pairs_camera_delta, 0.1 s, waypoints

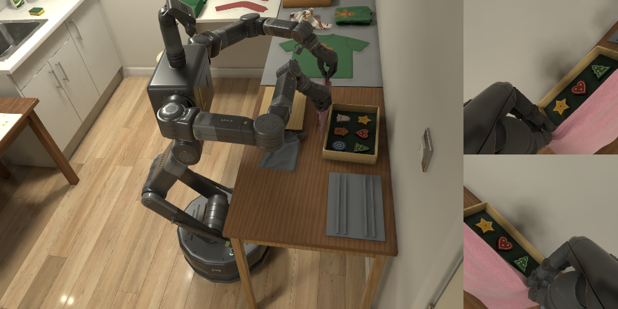R 352 -184 1504, 22 68 70, 97 -10 -21, 0, tips 16 37 125, 26 48 125, 7 50 125, -10 43 56, -22 42 51. L 413 -333 1636, 21 71 67, -85 -20 48, 0, tips 16 -41 124, 24 -49 125, 6 -42 122, -10 -43 56, -22 -42 51. Base. Camera 1232, -14 -68 -72

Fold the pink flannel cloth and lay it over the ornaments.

R: position x=+52 y=+31 z=-11 rotation rx=-0.3 ry=+0.0 rz=+0.1 thumb thumb_x=+2 thumb_y=+26 thumb_z=-11 index index_x=-5 index_y=-11 index_z=-5 middle middle_x=-2 middle_y=-9 middle_z=-5 ring ring_x=+0 ring_y=-1 ring_z=+1 little little_x=+1 little_y=-1 little_z=+1 | L: position x=+52 y=+23 z=-4 rotation rx=+0.5 ry=-0.4 rz=-0.1 grip=+1 thumb thumb_x=+2 thumb_y=-21 thumb_z=-10 index index_x=-4 index_y=+12 index_z=-5 middle middle_x=+0 middle_y=+5 middle_z=-3 ring ring_x=+0 ring_y=+0 ring_z=+0 little little_x=+1 little_y=+0 little_z=+0 | base forward=-1 left=+0 turn_left=+0.0
